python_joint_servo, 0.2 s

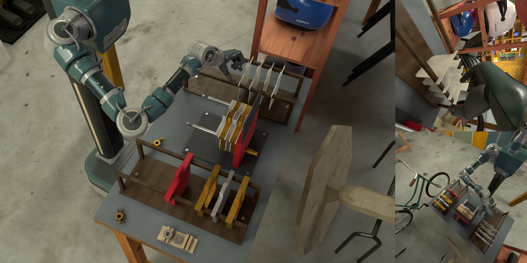R joints 62 15 -69 103 49 -59 -28, 521 181 1022, 57 10 -82, -14 99 2, 34, tips 15 13 125, 16 81 126, 6 43 74, -10 40 66, -22 39 59. Torso joints 752. Base. Camera 878 -735 2048, -28 49 -82, 86 50 0
arm.servo_j([1.084, 0.270, -1.209, 1.804, 0.861, -1.035, -0.496])
arm.gripper.move(0.034)
arm.move_thumb(0.015, 0.013, 0.125)
arm.move_index(0.016, 0.081, 0.126)
arm.move_middle(0.006, 0.043, 0.074)
arm.move_ring(-0.010, 0.040, 0.066)
arm.move_little(-0.022, 0.039, 0.059)
torso.move(0.752)
base.move(0.000, 0.000, 0.000)

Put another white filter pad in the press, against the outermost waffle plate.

arm.servo_j([1.086, 0.129, -1.236, 1.696, 0.796, -1.033, -0.454])
arm.move_index(0.015, 0.082, 0.126)
arm.move_little(-0.021, 0.039, 0.059)
